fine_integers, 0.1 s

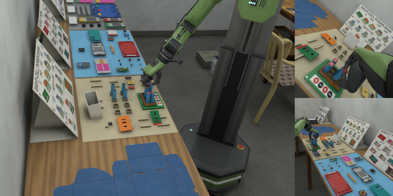R 454 -363 86, 0 -1 -100, 77 -64 0, 5, tips 18 32 106, 18 61 108, 7 45 63, -10 43 56. Base. Camera 1647 34 922, -77 -26 -59, -39 92 10
45360,-36262,8593,28398,13357,-91,546,1776,3221,10616,1798,6071,10781,653,4465,6298,-979,4261,5626,0,0,0

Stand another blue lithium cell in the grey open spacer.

45386,-36184,7779,28302,13569,-94,0,1848,3758,10308,1911,5359,10433,655,4468,6290,-974,4177,5685,0,0,-5
